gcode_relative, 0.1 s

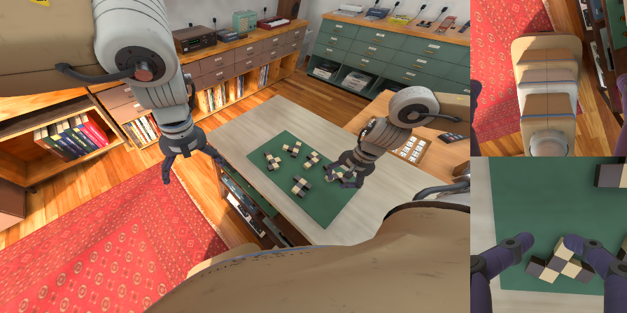R 230 -490 72, -1 1 -100, 94 35 0, 28, tips 0 -22 146, 0 22 147. L 346 -26 235, 0 0 -100, 0 -100 0, 126, tips 0 75 146, 0 -74 147. Base. Camera 100 -49 582, 58 -21 -79, -36 -93 -1

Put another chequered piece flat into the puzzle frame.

T1 G91 G1 X3.1 Y6.1 Z-0.2 A0.1 B-0.4 C0.3 S27.4
